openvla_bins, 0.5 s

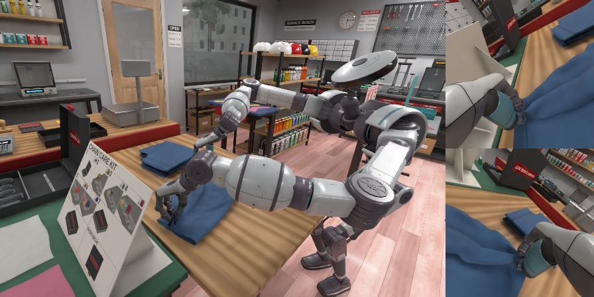R -97 72 1148, -5 92 39, -98 -12 18, 0, tips 22 53 151, 29 72 154, 6 69 154. L -173 231 791, -4 92 40, 97 14 -22, 0, tips 21 -46 154, 32 -66 155, 6 -66 154. Base. Camera 572, 5 -92 -39

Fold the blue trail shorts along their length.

121 129 131 128 128 128 0 128 128 128 128 128 128 128 128 128 128 129 129 128 128 128 0 128 128 128 128 128 128 128 128 128 128 128 128
